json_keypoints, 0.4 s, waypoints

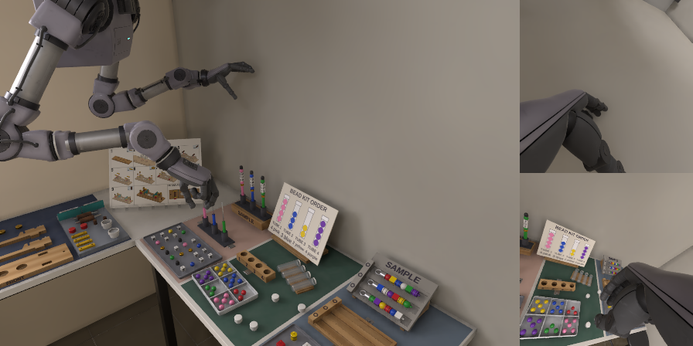R 280 -320 1099, 0 0 -100, 100 0 0, 22, tips 15 28 124, 22 66 125, 5 66 125, -11 40 66, -27 37 60. L 439 230 1306, 80 -28 -54, -59 -14 -80, 96, tips 15 12 123, 26 -105 124, 5 -106 125, -16 -106 122, -40 -102 103. Base. Camera 362 -1185 1560, 8 91 -41, 99 -11 -3
{"right": {"points": [279.8, -319.7, 1219.0, 258.8, -319.8, 1099.0, 301.2, -319.7, 1099.0], "thumb": [15.2, 28.2, 124.5], "index": [22.1, 65.6, 125.3], "middle": [5.0, 65.6, 125.4], "ring": [-11.3, 40.0, 66.2], "little": [-27.0, 37.4, 60.0]}, "left": {"points": [343.7, 263.9, 1370.4, 405.3, 221.9, 1259.9, 473.3, 238.2, 1352.5], "thumb": [15.0, 12.0, 123.1], "index": [25.9, -105.4, 124.4], "middle": [5.0, -106.2, 125.3], "ring": [-16.1, -106.3, 121.7], "little": [-39.7, -102.0, 103.2]}, "base": [0.0, 0.0, 0.000]}

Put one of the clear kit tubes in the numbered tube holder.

{"right": {"points": [279.7, -320.0, 1219.1, 258.7, -320.1, 1099.0, 301.1, -320.0, 1099.1], "index": [22.2, 65.6, 125.8], "middle": [5.0, 64.9, 124.9], "ring": [-11.2, 39.9, 65.4], "little": [-26.9, 37.6, 59.7]}, "left": {"points": [343.7, 263.5, 1370.3, 405.3, 221.6, 1259.8, 473.3, 237.9, 1352.4]}, "base": [1.6, -0.3, 0.017]}
